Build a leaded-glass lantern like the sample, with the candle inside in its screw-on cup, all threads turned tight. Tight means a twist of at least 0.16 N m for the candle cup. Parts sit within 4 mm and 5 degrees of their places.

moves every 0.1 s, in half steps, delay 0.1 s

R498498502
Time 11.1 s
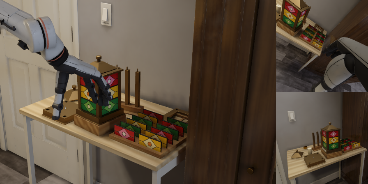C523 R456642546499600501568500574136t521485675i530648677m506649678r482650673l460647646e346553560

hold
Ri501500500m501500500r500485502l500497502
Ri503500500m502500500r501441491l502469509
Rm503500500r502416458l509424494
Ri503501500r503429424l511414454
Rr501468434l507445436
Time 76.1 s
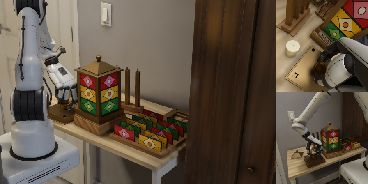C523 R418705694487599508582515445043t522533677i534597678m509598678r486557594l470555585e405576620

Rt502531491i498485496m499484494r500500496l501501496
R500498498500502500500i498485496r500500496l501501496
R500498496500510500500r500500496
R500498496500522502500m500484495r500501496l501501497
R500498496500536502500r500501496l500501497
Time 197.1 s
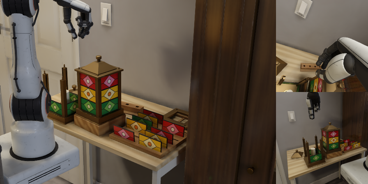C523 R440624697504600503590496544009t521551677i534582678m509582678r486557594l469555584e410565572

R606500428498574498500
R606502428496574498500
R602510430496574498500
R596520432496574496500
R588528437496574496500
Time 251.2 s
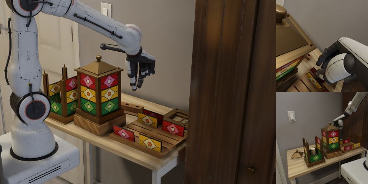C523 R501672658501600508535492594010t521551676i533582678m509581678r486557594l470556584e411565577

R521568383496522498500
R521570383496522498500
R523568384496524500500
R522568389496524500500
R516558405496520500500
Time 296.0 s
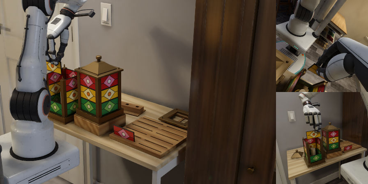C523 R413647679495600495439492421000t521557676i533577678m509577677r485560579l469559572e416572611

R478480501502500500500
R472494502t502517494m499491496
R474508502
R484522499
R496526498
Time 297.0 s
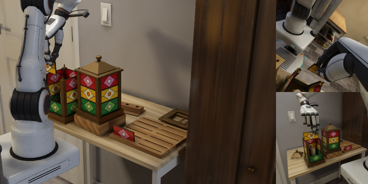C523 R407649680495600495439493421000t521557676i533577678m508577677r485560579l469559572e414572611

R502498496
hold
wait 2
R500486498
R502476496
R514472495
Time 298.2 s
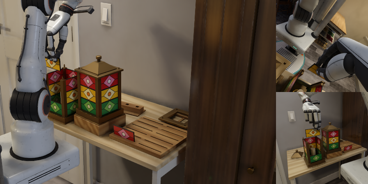C523 R413645679494600495439493421000t521557676i533577678m508577677r485560579l469559572e416572610

R500516498t501517495
hold
hold
hold
R502510496
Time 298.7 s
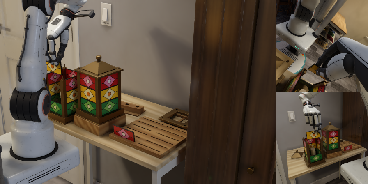C523 R413648679495600495439493421000t521557677i533577678m508577678r485560579l469559572e416572611

R502524496502502502500
R502530496
R502524498
R500514498
hold
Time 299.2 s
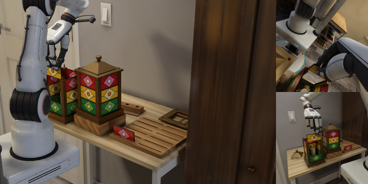C523 R413655679494600495438493422000t521557677i533577678m508577678r485560579l469559572e416572611

hold
hold
R502512498
R502528498
R502546496
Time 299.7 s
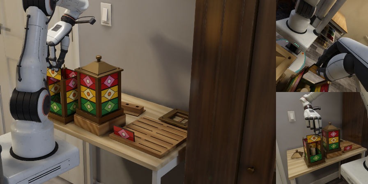C523 R413657679494600495438493422000t521557677i533577678m508577678r485560579l469559572e416573612

R502558496
R502566496
R502566498502500500500
R502560496
R502554496
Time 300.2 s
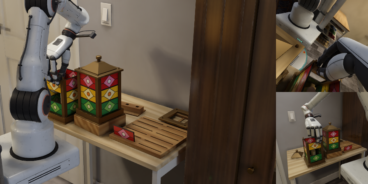C523 R413674679494600495438492422000t521557677i533577678m508577678r485560579l469559572e417575617

R502542498
R502528498
R502512496
hold
R502496498
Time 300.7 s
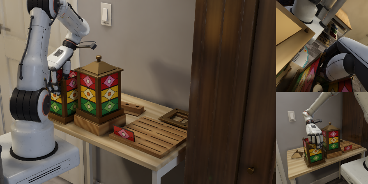C523 R414683678494600495438493422000t521557677i533577678m508577678r485560579l469559572e418576619

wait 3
Rt500509497i499496499m500495498
Rt500499500i500499500m500499500
Ri500501500m500501500
R500496498t500499500i500502500m500502500
R500486498t500499500i500503500m500502500
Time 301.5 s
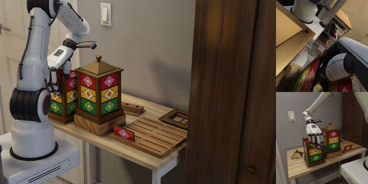C523 R414682678494600496438493422003t520554677i533578678m509579678r485560579l469559572e418576619

R500474498t500498500i500503500m500503500
R502454498t500497500i500503500
R500436498r500497504l500499502
R500422496t501498500r500497509l501497508
R500414496r500497509l501498505
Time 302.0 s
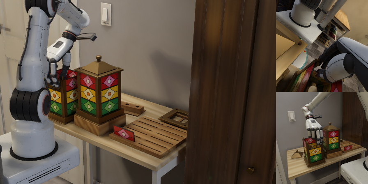C523 R414669679494600496438493422009t520551677i533582678m509582678r486558584l469558575e417573614

R502420492r500499504l502497505
R505434484r500500503l501498504
R516462459r500500503
R528484430
R540496399498500498500r500500503l501500502
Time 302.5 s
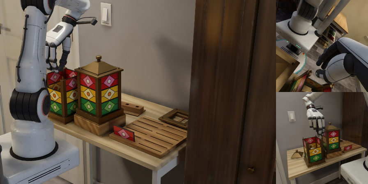C523 R417655670494600497438494422010t521551677i533582678m509582678r486557591l470554582e416569603

R547498381r500500503
R551502373l500501502
R557506374
R569516384
R580528397494498498500
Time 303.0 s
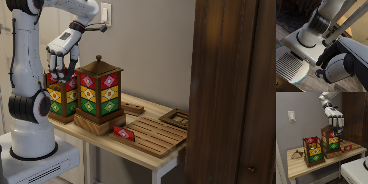C523 R432656639494600498438495422010t521551677i533582678m509582678r486557594l469555584e411565579

R593544420
R607558442
R612568467
R613572487
R612576501
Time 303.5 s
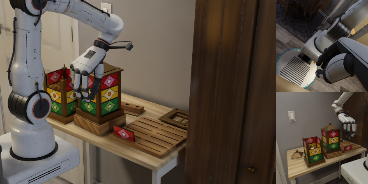C523 R460671626493600496439493421010t521551677i533582678m509582678r486557594l469555584e419566587

R613578505
R611576508
R605572506
R588562505500498494500
R566548504
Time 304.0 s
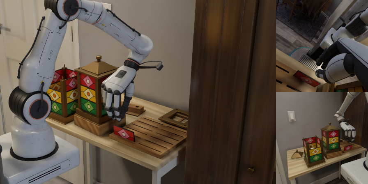C523 R488691628494600494439492421010t521551677i533582678m509582678r486557594l469555584e442575604

R538536502
R516530499
R502518498
R498506498502500498500
hold
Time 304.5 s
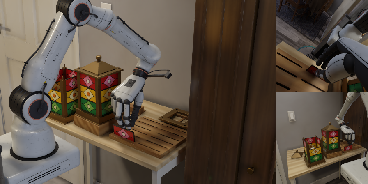C523 R493698628495600495439493421010t521551677i533582678m509582678r486557594l469555584e446578606

R500498498
hold
R498502496506500496500
R494506492510500491500
R491512490512500491500
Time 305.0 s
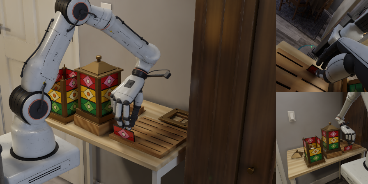C523 R493698628499600498439498421010t521551677i533582678m509582678r486557594l469555584e444577604

R494518492510500493500
R496522496506500496500
R498522498
hold
R500502498
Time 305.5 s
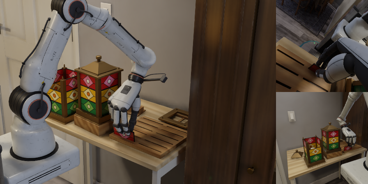C523 R493704627502600503439504421010t521551677i533582678m509582678r486557594l469555584e443576603

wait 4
R498500500
hold
hold
hold
Rt500506500i500494500m500494500
hold
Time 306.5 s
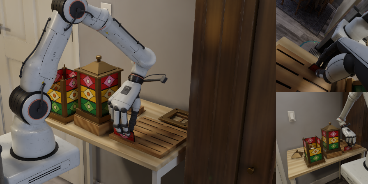C523 R493704628502600503439504421010t521551677i533582678m509582678r486557594l469555584e443576603

Rt500506500i500493500m500494500
Rt500504499i500497499m500498499
Rt501511496i499495498m500496497r500501497l501501498
Rt502518493i498493496m500493495r500500496l501501496
R498494498t502520492i498491496m499491495r500500496
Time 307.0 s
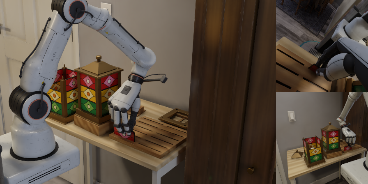C523 R493704628502600503439504421000t521556677i534577678m509577678r486557592l470556583e443576603

R498484498t502519493i498490496r500500496l501501496
R498474498m499490496r500500496l501501497
R500466500r500501496l501501497
R500452500r500501496l500501497
R498432498
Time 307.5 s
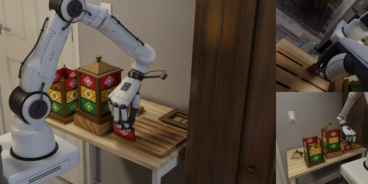C523 R492698628502600503439504421000t521557676i534576678m509577678r486557586l470557578e440574601

R486420497r500501496l500501497
R466424496
R436436494498500502500r500501497l500501497
R405448492496500504500r499501497
R383456491
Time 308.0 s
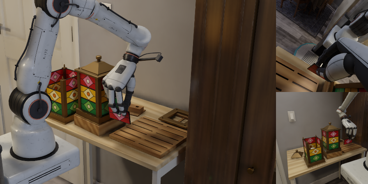C523 R482679627502600503439504421000t521556676i534576678m509577678r486559581l469559573e426568591

R375458491496500504500r499502499
R374456497494502504500
R376456509494502506500
R381454525
R388452545496500506500
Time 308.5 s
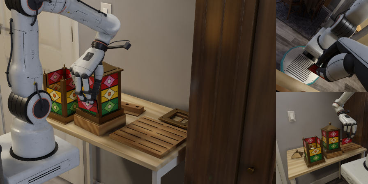C523 R449667627501600500438500421000t521557676i534576678m509577678r485560580l469559573e410565576

R402452566496500508500
R415452587496500508500
R430454602
R442456610498502506500
R451458613498502506500
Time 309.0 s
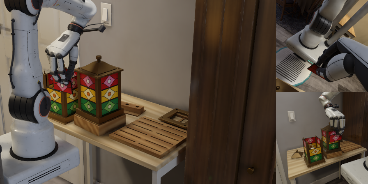C523 R426654648498600496439496421000t521556676i534576678m509577678r485560580l469559573e413566587

R457460615498500506500
R460464607
R467472588502500504500
R478484561
R486498537
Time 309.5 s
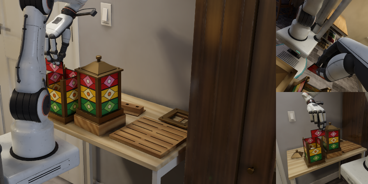C523 R415644675495600493439492421000t521556676i534576678m509577678r485560580l469559573e416571609

R493512516502500502500
R498522504
R502522500
hold
hold
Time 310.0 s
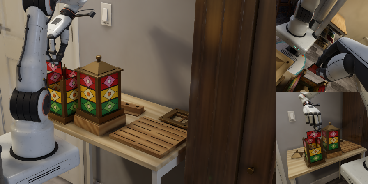C523 R414649679495600493439492421000t521556676i534576678m509577678r485560580l469559573e416572611

hold
hold
hold
R502498496
hold
hold
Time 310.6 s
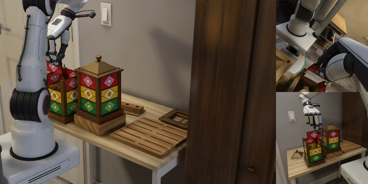C523 R414649679495600494439492421000t521556676i534576678m509577678r485560580l469559573e416572611

hold
R500510498502502502500
R498520498504502504500
R498526498504502504500
R498526498
R500518498
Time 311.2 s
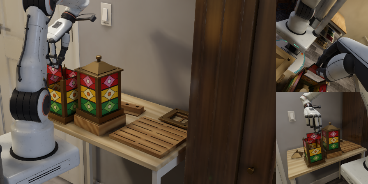C523 R413653679493600496438492422000t521556676i534576678m509577678r485560580l469559573e416572611

hold
hold
hold
R502512498
R502528496
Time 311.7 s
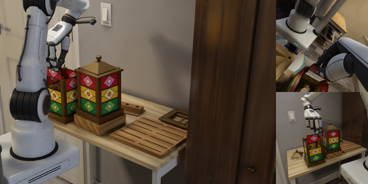C523 R413656679493600496438492422000t521556676i534576678m509577678r485560580l469559573e417572611

R502546496
R504550496502502500500
R502544496t503518494m499490495r500501499
R502528496
R502512496
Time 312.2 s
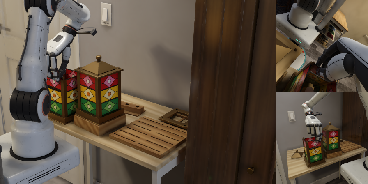C523 R413668679493600496437492422000t521556676i534576678m509577678r486561580l469559572e417573614

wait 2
R500498498
Rt502514495i498494498m499492496
Rt501505499i499498500m500497499
Rt500499500i500501500m500501500
Rt500499500m500501500
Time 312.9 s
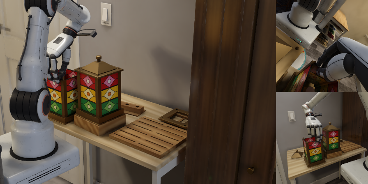C523 R414668679493600497437493422001t521555677i534577678m509577678r486561580l469559572e417573614

R500496498t500498499i500502499m500502499
R500486498t500498500i500502500m500502500
R502476496t500495500i500506500m500506500r500499502l500499502
R507474490500490500500t500490500i500511500m500511500r500500505l500499504
R513478483500480498500t500485500i500515500m500515500r500498505l500498504
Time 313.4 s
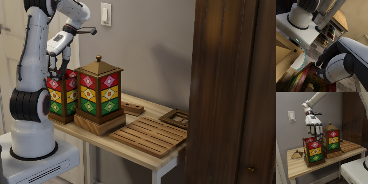C523 R414665678492600497440493421014t521549677i534584678m509585678r486560582l469558574e417573612

R520474473500466498500t500485500i500515500m500515500r500498509l501498508
R530466458500454500500i500510500l501498506
R542460435500444500500r500499507l500500504
R553458419498436498500r500500503l501500502
R565462406498436496500r500500502l501500502
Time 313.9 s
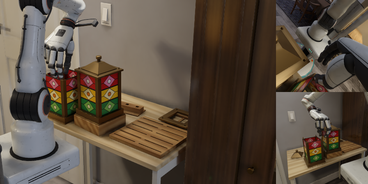C523 R424655665494600496480495402044t521534677i534599678m509599678r486558592l469556582e414569601

R574472403496442496500r500499501
R587480405496444496500r500499501l500499502
R593486412496446496500
R597488416496450494500
R594488424498454494500l501500500
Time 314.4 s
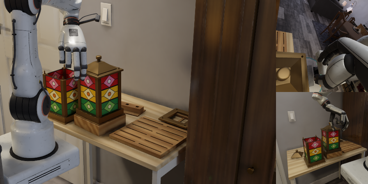C523 R447650641498600495531496405044t521534677i534599678m509600678r486557594l469555585e410565576

R589494441498460496500
R588504459498468496500
R595522486496476496500
R607536510498478494500
R612550527498482496500
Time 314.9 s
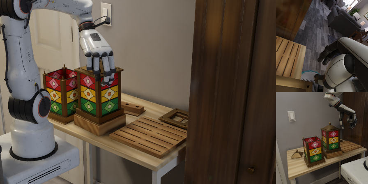C523 R469652633499600495555496417044t521534677i534599678m509600678r486557594l470555585e406565568

R608556538500488496500
R607560544502490496500
R605558544504490496500
R607560544504488496500
R605558544502488496500
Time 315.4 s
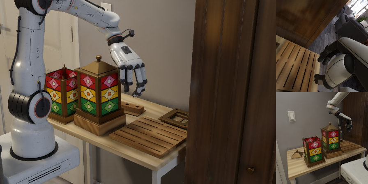C523 R501669645500600494565496424044t521534677i534599678m509600678r486557594l470555585e421567592

R605560544502490496500
R605560544504490496500
R605560544504490496500
R605558542504490496500
R607560544504488496500
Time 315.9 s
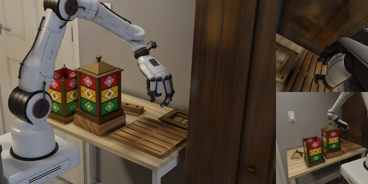C523 R530686657500600495572496431044t521534677i534599678m509600678r486557594l470555585e440577610

R605558544504488496500
R605558544504490496500
R599556540504490496500
R584548533504490496500
R566536526
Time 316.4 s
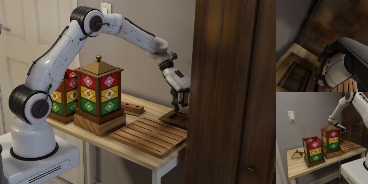C523 R556701669501600496578497438044t521534677i534599678m509600678r486557594l470555585e458595622

R543526516502496496500
R521520509
R506508504
hold
R500498498
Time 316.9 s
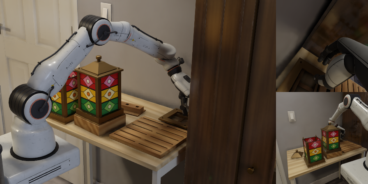C523 R562705671502600496579496439044t521534677i534599678m509600678r486557594l470555585e462600625

hold
R500502500
R498516500502498498500
R498532502
R498540500
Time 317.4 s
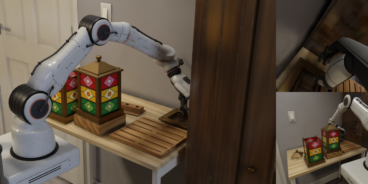C523 R562709672503600497580496440044t521534677i534599678m509600678r486557594l470555585e462601625

R498536500
R498522498
hold
hold
hold
hold
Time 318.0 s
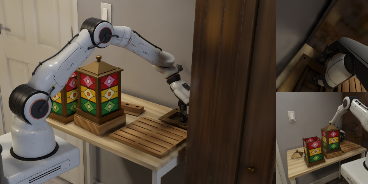C523 R562715672503600497580496440044t521534677i534599678m509600678r486557594l470555585e464603626

hold
R498496500
hold
R498498500
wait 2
Rt500505500i500496500m500494500
hold
Rt500505500i500496500m500494500
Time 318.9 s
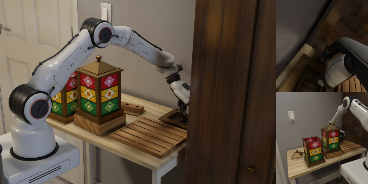C523 R562714672503600497580496440039t521536677i534597678m509597678r486557594l470555585e463603627

Rt500504500i500496500m500494500
Rt500504500i500496500m500494500
Rt500504500i500496500m500494500
R498498498t500504500i500496500m500500499
Rt500499500i500496500
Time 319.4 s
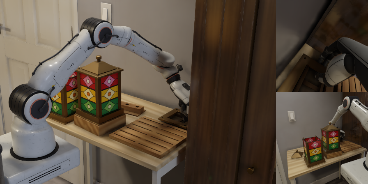C523 R562714672503600497580496440027t521542677i534591678m509589679r486557594l470555585e463603627

Rt500501500i500501500m500498499
Rt501510497i499497499m500492498r500500498l500500499
Rt502520495i498492498m500489497r500500496l501500496
Rt502526492i498488497m499487495r500500496
R500492498m499487495r500500496l501501496
